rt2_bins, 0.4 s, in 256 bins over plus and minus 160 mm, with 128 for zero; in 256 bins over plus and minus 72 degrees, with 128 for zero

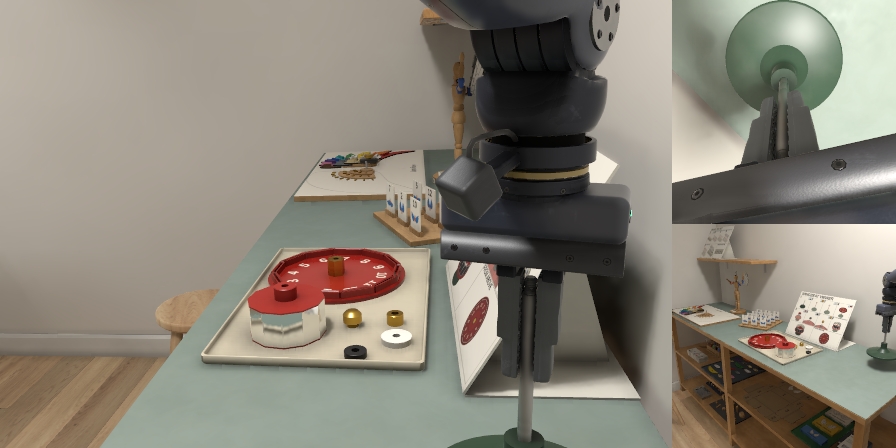R 568 -166 182, -1 0 -100, 1 100 0, 10. Base. Camera 159 -218 398, 87 41 -28, 41 -91 -5

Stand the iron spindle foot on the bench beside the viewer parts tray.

0 128 128 160 128 128 128 255 128 128 128
